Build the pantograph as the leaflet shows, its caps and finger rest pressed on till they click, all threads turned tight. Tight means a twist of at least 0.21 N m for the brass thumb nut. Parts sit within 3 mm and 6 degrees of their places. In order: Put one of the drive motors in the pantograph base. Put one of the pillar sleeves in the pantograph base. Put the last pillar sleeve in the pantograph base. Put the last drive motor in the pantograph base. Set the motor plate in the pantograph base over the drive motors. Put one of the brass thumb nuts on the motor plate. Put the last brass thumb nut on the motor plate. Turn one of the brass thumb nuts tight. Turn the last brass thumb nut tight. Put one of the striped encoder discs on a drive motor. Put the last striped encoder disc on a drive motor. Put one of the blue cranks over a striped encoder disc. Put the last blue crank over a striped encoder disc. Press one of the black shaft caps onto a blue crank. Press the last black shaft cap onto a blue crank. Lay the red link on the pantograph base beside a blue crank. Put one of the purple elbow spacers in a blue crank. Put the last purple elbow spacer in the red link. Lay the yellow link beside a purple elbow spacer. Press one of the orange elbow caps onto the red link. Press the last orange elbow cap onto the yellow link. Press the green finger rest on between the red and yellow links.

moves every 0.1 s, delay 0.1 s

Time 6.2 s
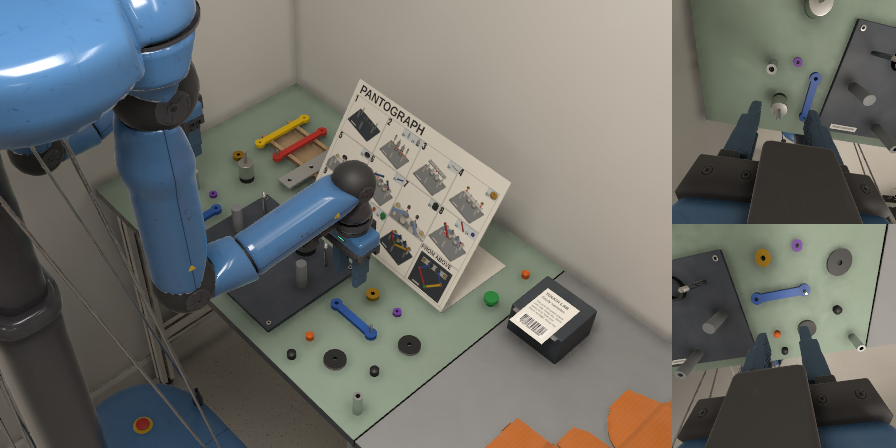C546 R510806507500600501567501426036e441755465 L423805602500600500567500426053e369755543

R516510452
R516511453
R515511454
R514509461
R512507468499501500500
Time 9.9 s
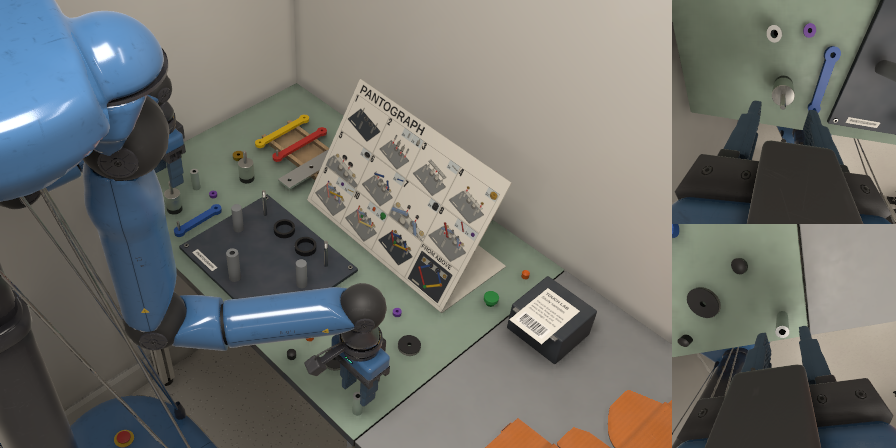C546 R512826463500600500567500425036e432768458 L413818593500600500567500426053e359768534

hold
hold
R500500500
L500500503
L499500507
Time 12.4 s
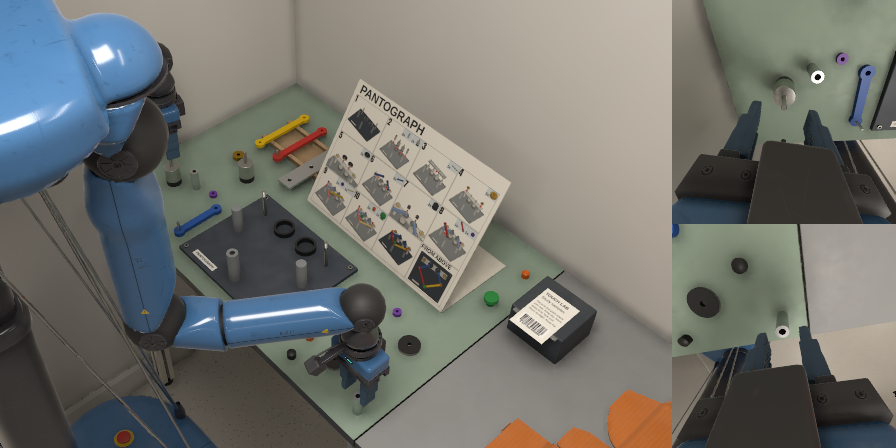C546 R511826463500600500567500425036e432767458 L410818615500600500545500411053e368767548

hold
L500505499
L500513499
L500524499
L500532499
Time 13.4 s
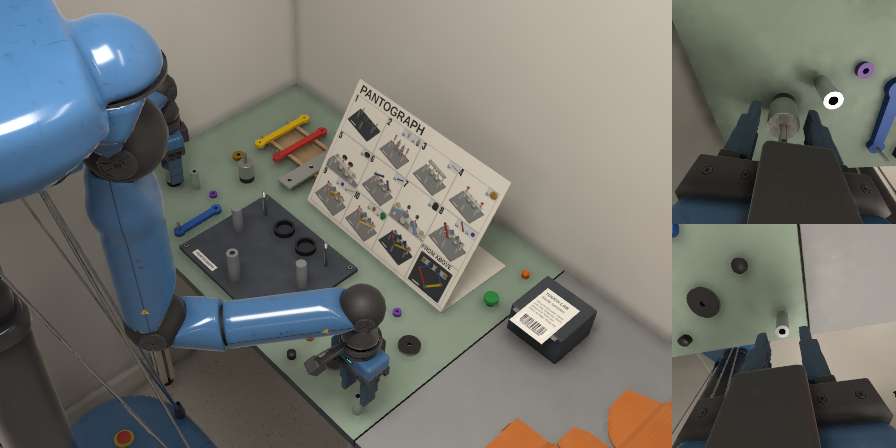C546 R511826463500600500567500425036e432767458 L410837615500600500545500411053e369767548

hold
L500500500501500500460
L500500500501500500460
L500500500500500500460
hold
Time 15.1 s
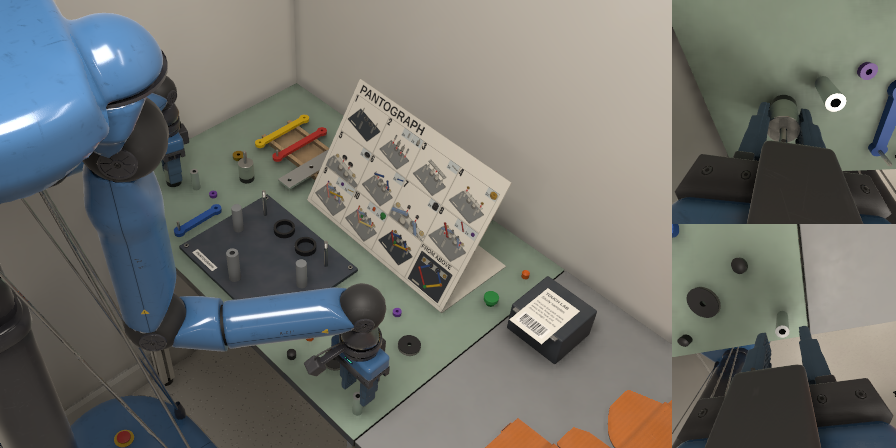C546 R511826463500600500567500425036e432767458 L410837615500600500545500411035e368767548

L501482500
L501470498
L505460496
L519464487500498500500
L534476476500496500500
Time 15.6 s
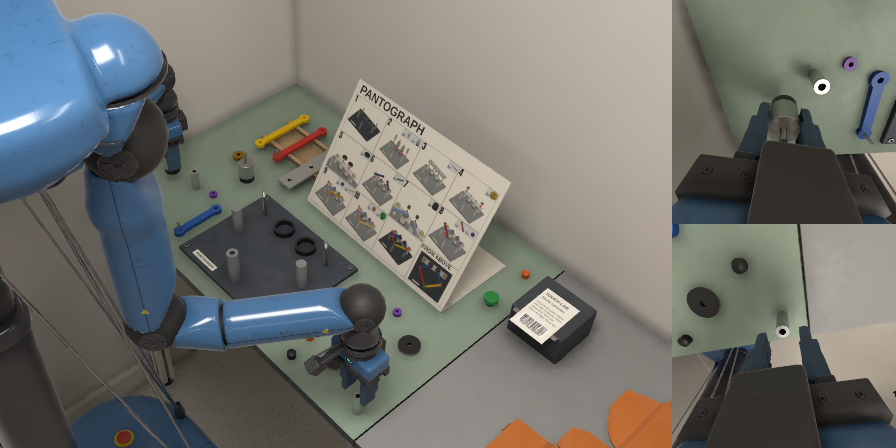C546 R511826463500600500567500425036e432767458 L414821612500600501546501411035e368767547

L542485471499496500500
L544489470499496499500
L544491470500496499500
L544492469500496500500
L544491469499496500500
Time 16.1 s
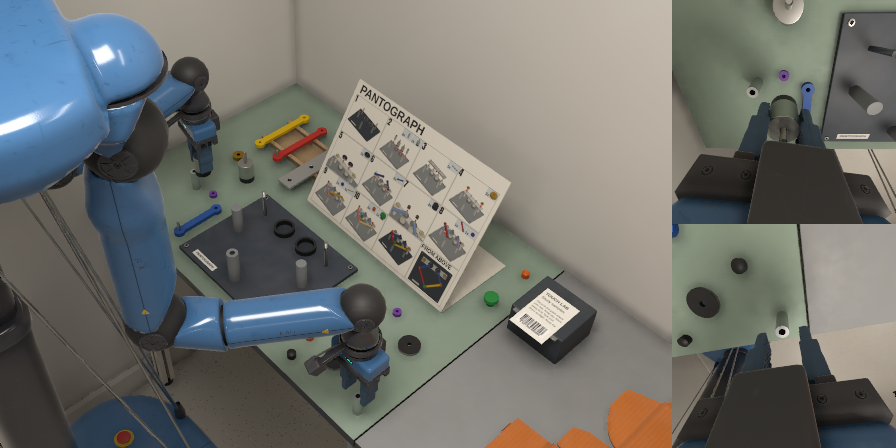C546 R512826463500600500567500425036e432767458 L435816598500600501553501415035e375766547

L544491469499496499500
L545492469500495499500
L545494469500495500500
L544500470499496500500
L543507471499496499500
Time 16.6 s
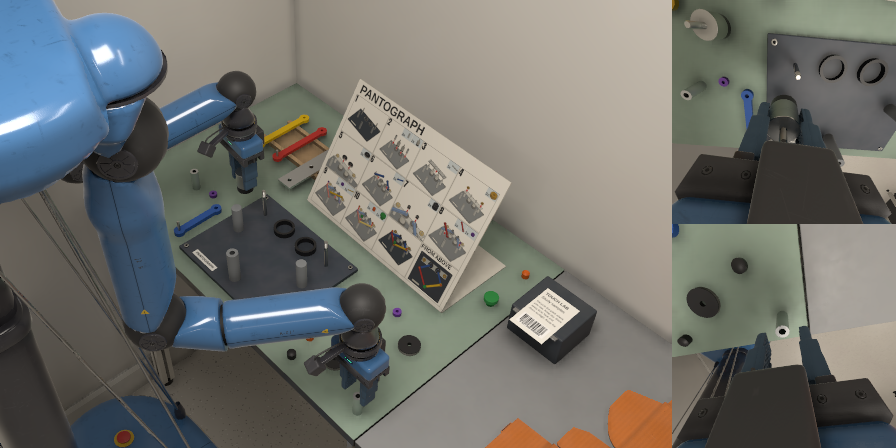C546 R511826463500600500567500425036e432767458 L459812580499600501560501420035e388763549

L541514472500496499500
L538518473500496499500
L530516479500497499500
L522512485500498499500
L517509489
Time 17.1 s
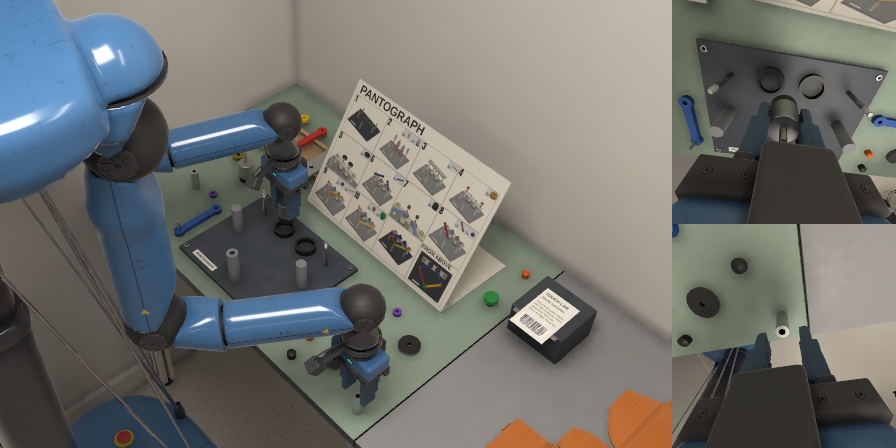C546 R512826463500600500567500425036e432767458 L480821566500600501565501424035e402758547

L514508490499499500500
L512508491500498500500
L511509493
L507510495
L503510498
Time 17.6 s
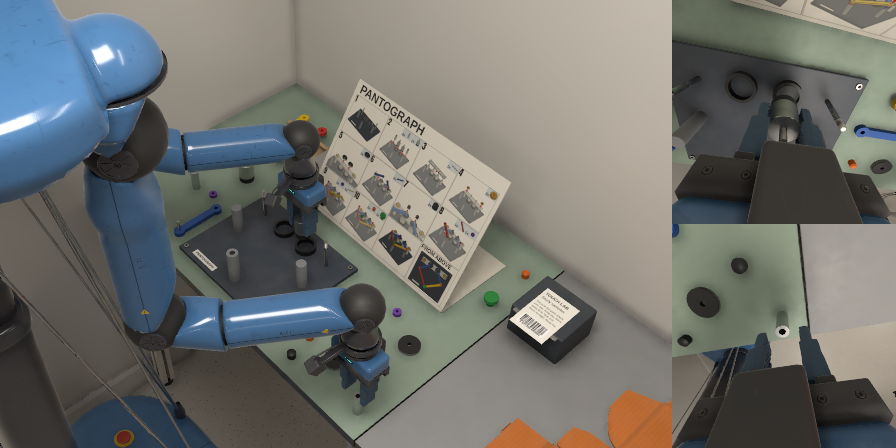C546 R511826463500600500567500425036e432767458 L486826562500600501567501425035e409754547

L500506500
hold
L499499500
hold
hold
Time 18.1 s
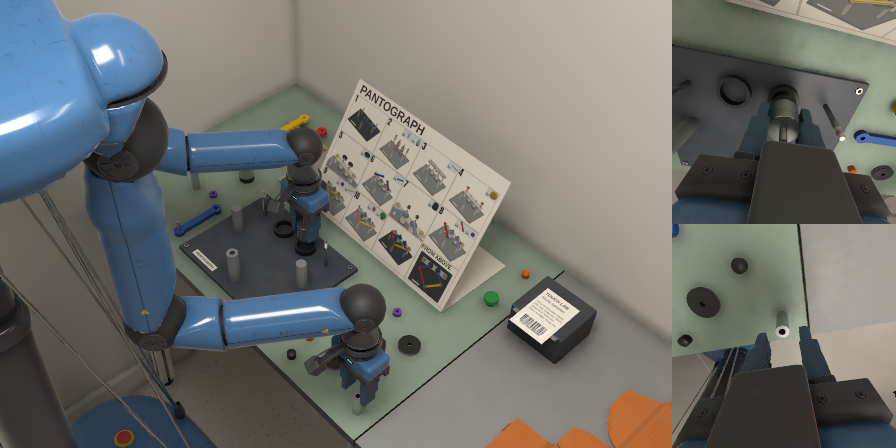C546 R511826463500600500567500425036e432767458 L486829561500600500566500425035e409754547

hold
R500502500 L500502500
R499504501 L500505500
R499508502 L500506500
R499512502 L500505500
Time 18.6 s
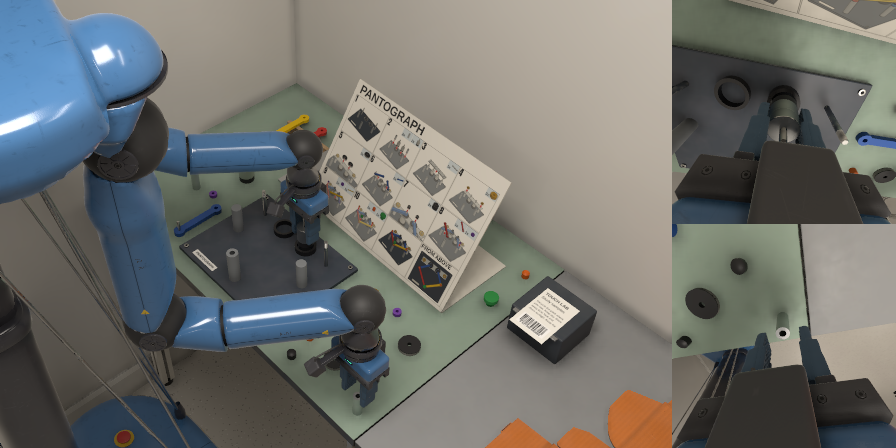C546 R511828464499600500567500425036e432767458 L486831561500600500566500425035e410753547

R500516501 L500505500
R500519500 L500505500
R500517499 L500506499
R500513500 L500509499
R501509500
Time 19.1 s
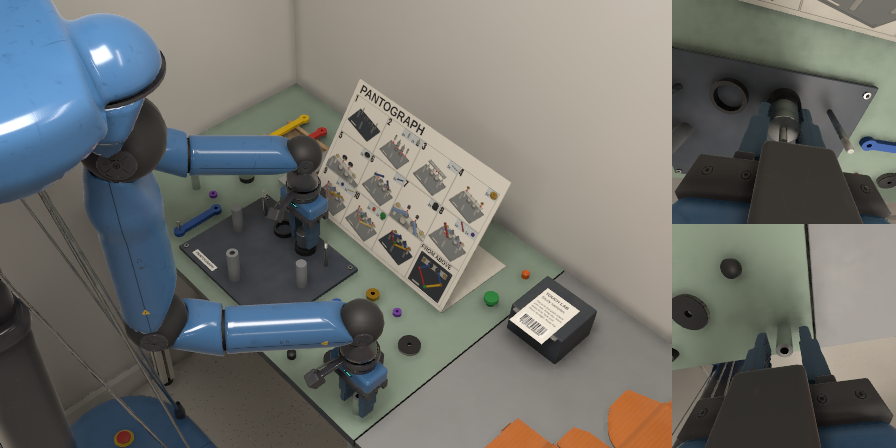C546 R511837464500600500567500425036e433767458 L486834561500600501566500425035e411753547

R500506500 L500500500
hold
hold
hold
hold
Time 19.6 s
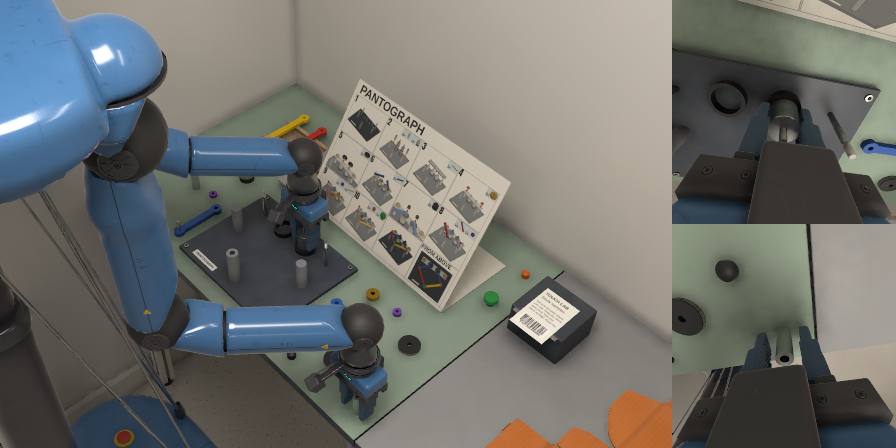C546 R511839464500600500567500425036e433767458 L486835561500600501566500425035e411753547

R500500500500500500464 L500500500499500500513
hold
hold
hold
hold
hold
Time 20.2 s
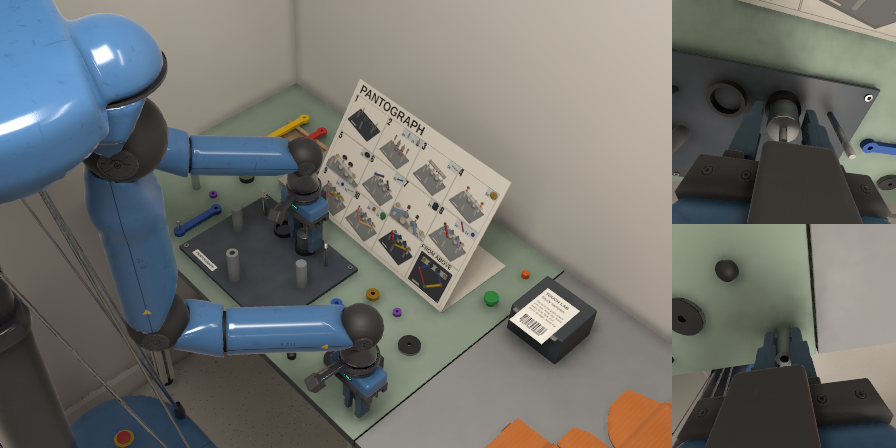C546 R511839464500600500567500425017e433767458 L486835561500600500566500425048e411753547

R500499500 L499498500
R500494502 L500493500
R499488507 L500486500
R496484519 L499475500
R494483532 L498464501
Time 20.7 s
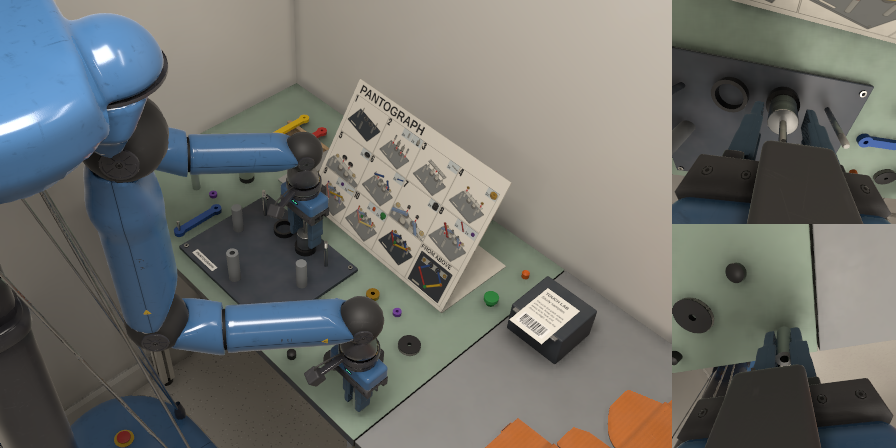C546 R511834468500600500567500425017e432767458 L486828561500600500566500425048e409754547

R493484541 L492462506
R492485546 L483467513500500500489
R491487548 L472482522
R491487548 L464496528
R492487548 L460504531
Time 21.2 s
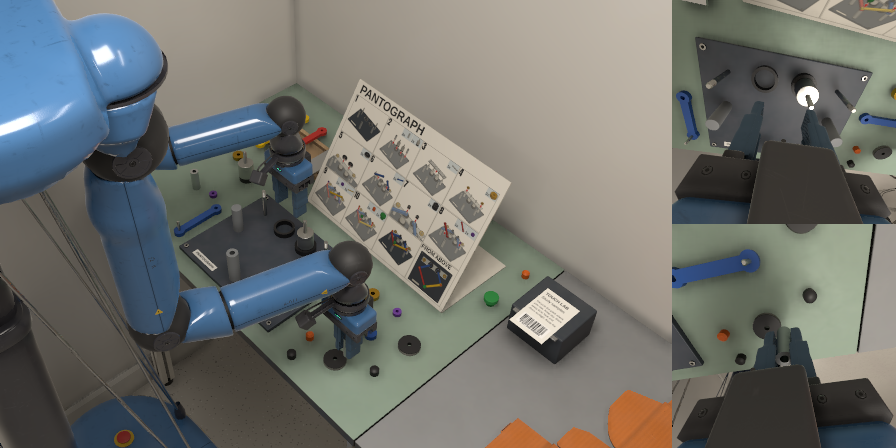C546 R506827493500600499567499425017e434767458 L475815570501600500566499425037e398760548

R492487549 L460506531
R492487549 L460506530
R492487548 L461506530
R492487548 L461507530
R492487548 L461509530
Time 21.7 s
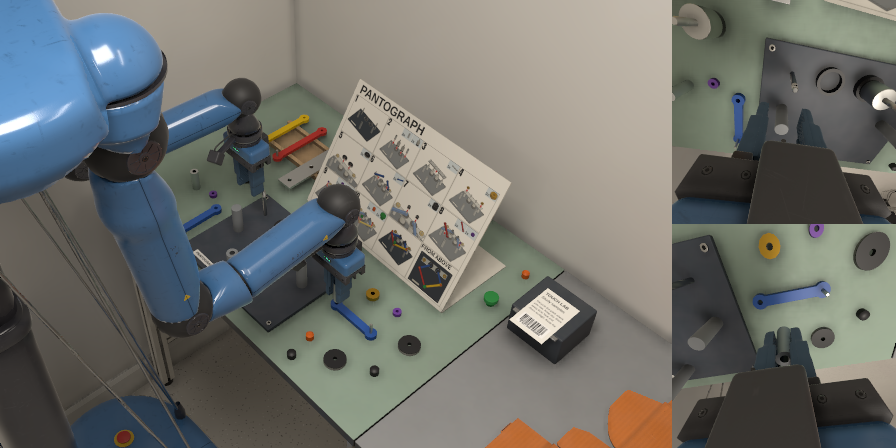C546 R502820519500600499567500425017e443767466 L453818587501600499566499425037e383764549

R492487548 L461510530
R492487545 L461510530
R494490536 L462510530
R496492526 L464510528
R496494520 L468509523
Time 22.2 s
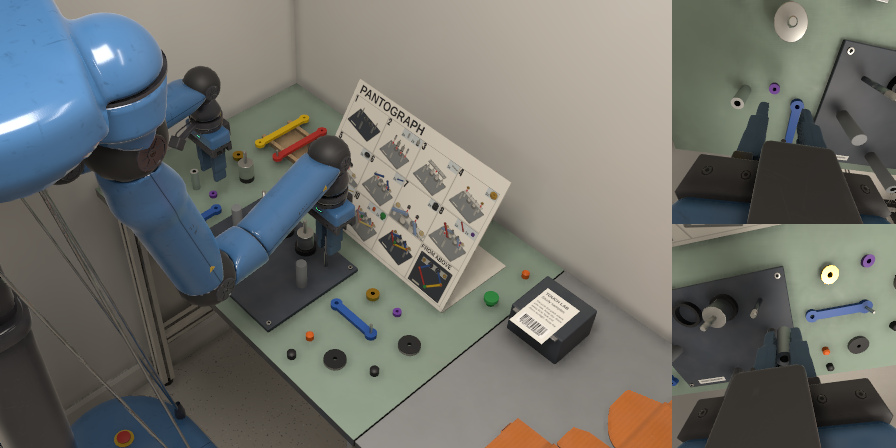C546 R498814541500600500567500425017e450764478 L432824604501600499566499425037e374766549

R497496517 L475506519
R497498515 L483504513
R498501514 L490503508
R499505509 L495501504
R500508504
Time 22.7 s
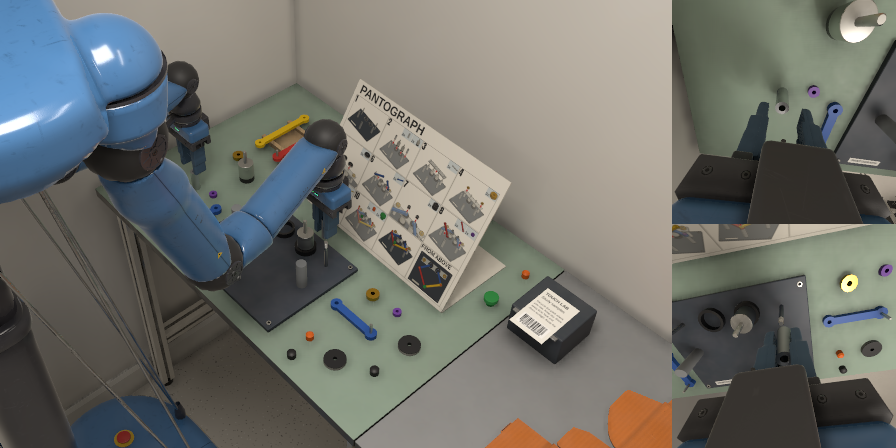C546 R497814549500600500567500425017e452762484 L423826611501600500566499425037e372766550

R499506500
hold
R500500499
hold
hold
R500503500 L500502500
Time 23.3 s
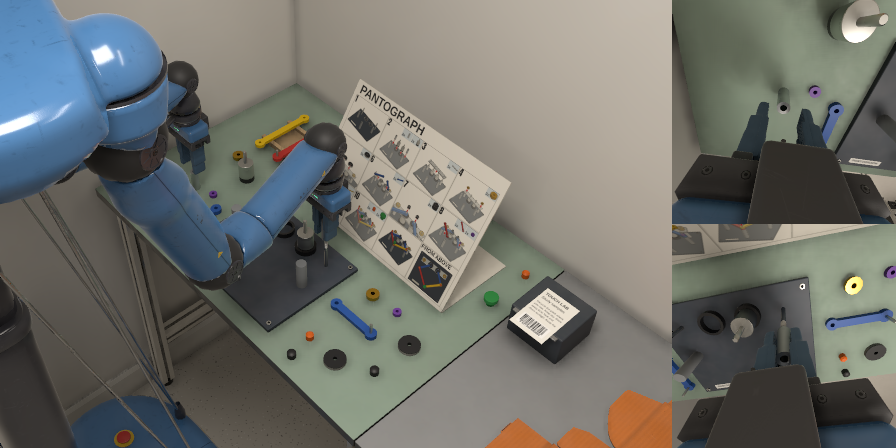C546 R497816549500600500567500425017e452762483 L423826611500600500566500425037e372766550

R500506500 L500505500
R500506500 L500509500
R500505500 L500512500
R500505500 L500516500
R499506500 L500519500
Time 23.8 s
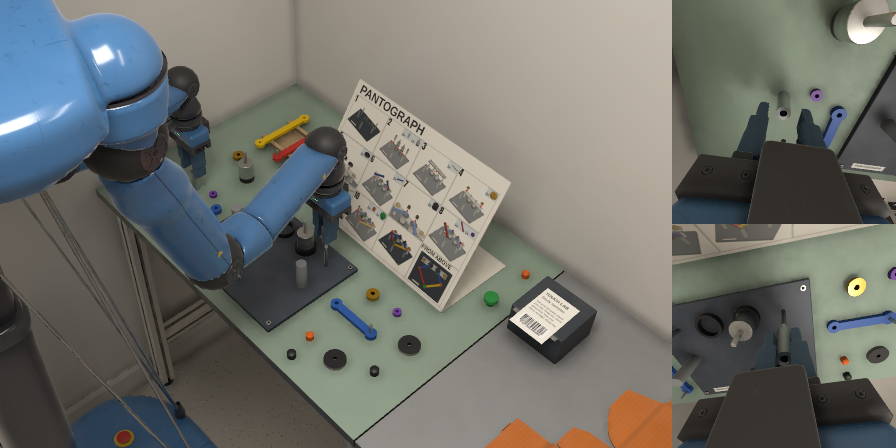C546 R497819549500600500567500425017e452762483 L423832611500600500566500425037e372766550

R499508500 L500517500
R500509500 L500513499
R500509500 L500509499
R500510500 L500505500
R500515500
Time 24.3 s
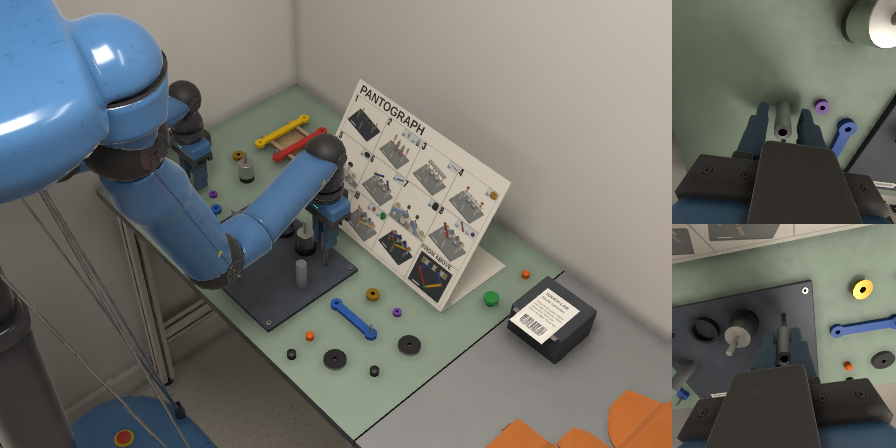C546 R497823549500600500567500425017e452762484 L423839611500600500566500425037e373766550

R500521499
R500523499 L500500500
R500522500
R500516500
R500509500
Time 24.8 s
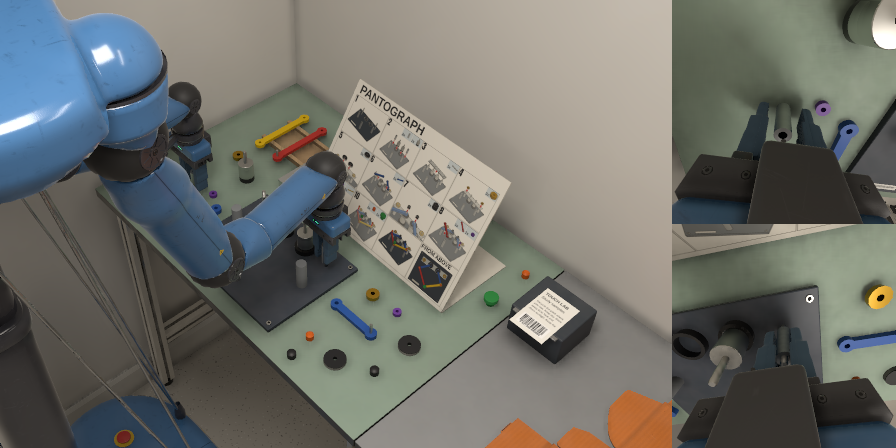C546 R497835549499600500567500425017e453761485 L423839611500600500566500425037e373766550

R500504500
hold
hold
hold
hold
R500500500500500500513 L500500500500500500464
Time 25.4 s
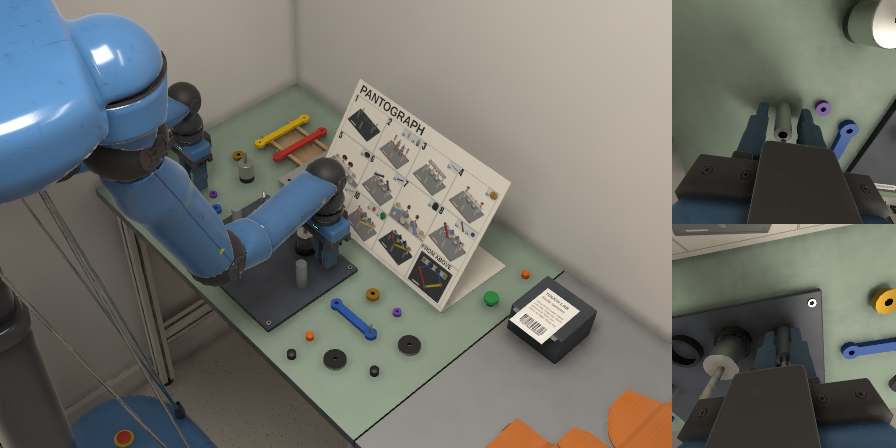C546 R497836549500600500567500425017e453761485 L423839611500600500566500425037e373766550

hold
hold
hold
hold
R500500500
R500499500 L501498500
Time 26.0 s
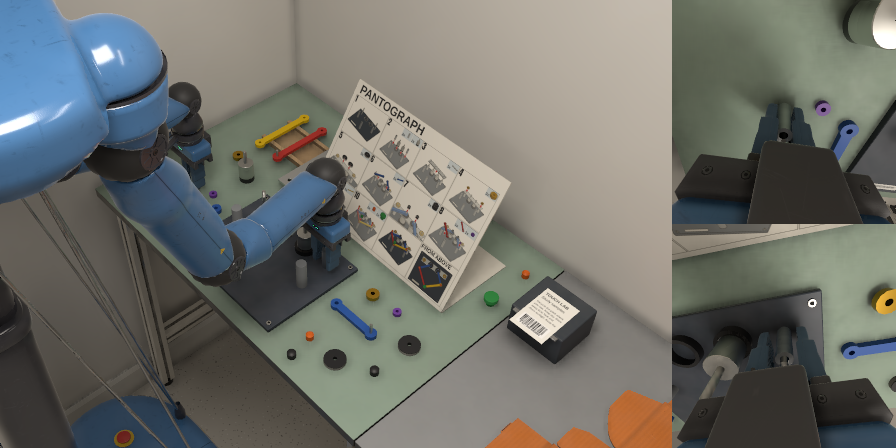C546 R497837549500600500567500425030e453761485 L423839611500600500566500425018e373766550

R500494500 L501493499
R500486500 L503487498
R499474500 L511479493
R500464498500499500500 L519471488
R504460491500496500500 L525467485
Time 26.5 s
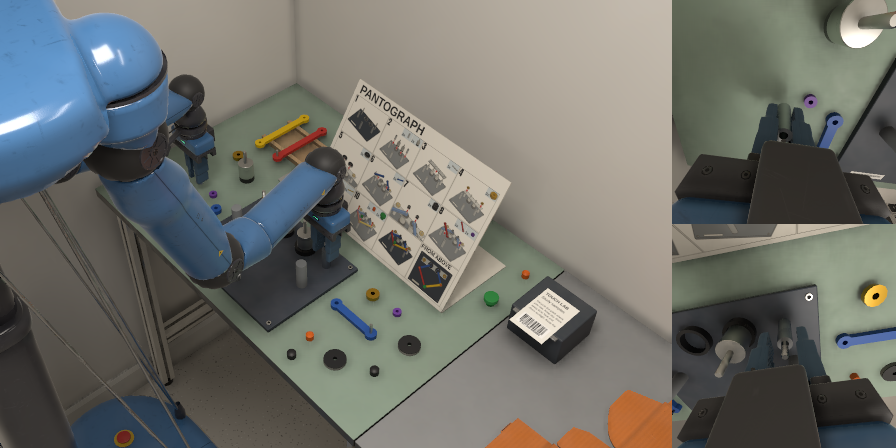C546 R497823549500600500568500426030e452762483 L429828607500600500567500425018e373766550

R509460483500491500516 L531468482
R514466473500486500500 L536474479
R518473465499481500500 L538480477
R520476462499479500500 L539485477500500500500
R520478463499480500500 L537488477
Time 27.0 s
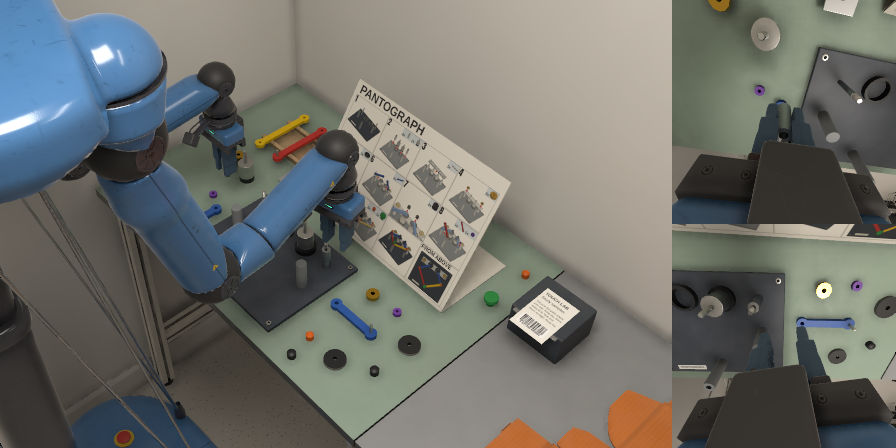C546 R506807532500600501587500451046e451764476 L450816595500600501566501425018e382764551

R517481468499483500500 L530490482
R513485475499486500500 L522493487
R508490483499490500500 L516495490
R505494490500495500500 L514497492
R502497495500498500500 L513499492
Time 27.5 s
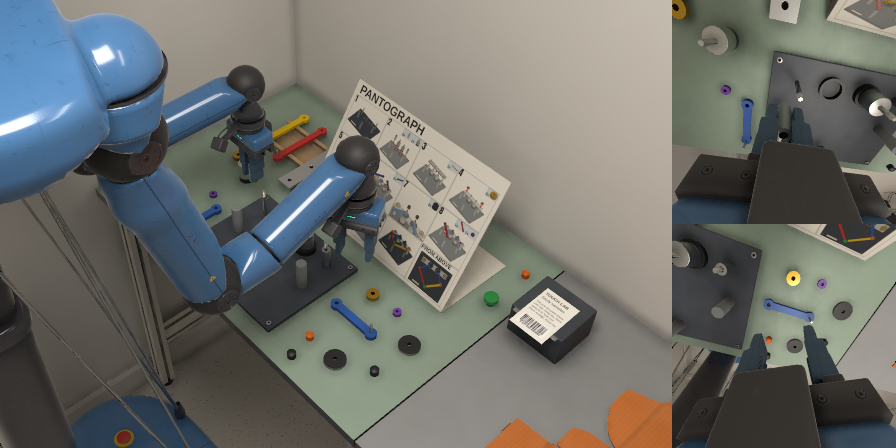C546 R511801522500600501595500468046e452764473 L460813589500600500566500425018e389762552

L513500493
L508505495
L503508498
L500506500
hold
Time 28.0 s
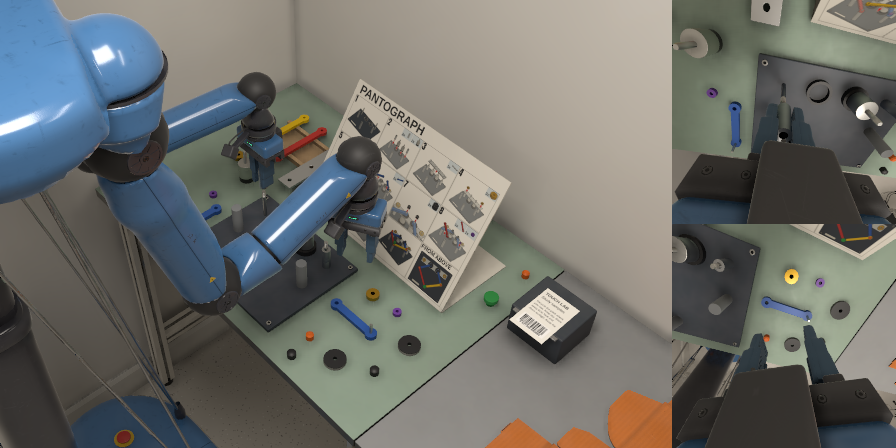C546 R511800522500600500595500469046e452764472 L464816586500600500566500425018e392761552

hold
hold
L500503500
L499505500
L499506500
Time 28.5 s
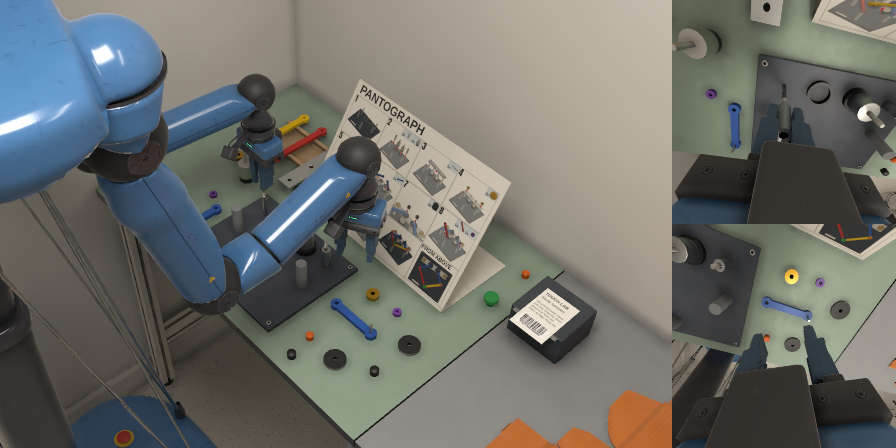C546 R511800522500600500595500469046e452764473 L463817586500600500566500425018e391761552

L500506500
L500505500
L500505500
L500508500
L500509500
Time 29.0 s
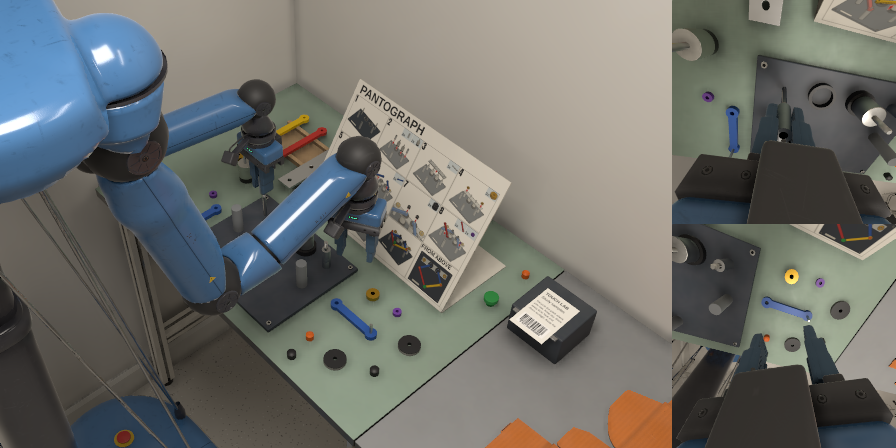C546 R511800522500600500595500469046e452764473 L463821587500600500566500425018e391761552

L500509500
L500510500
L500515500
L500521500
L500523500
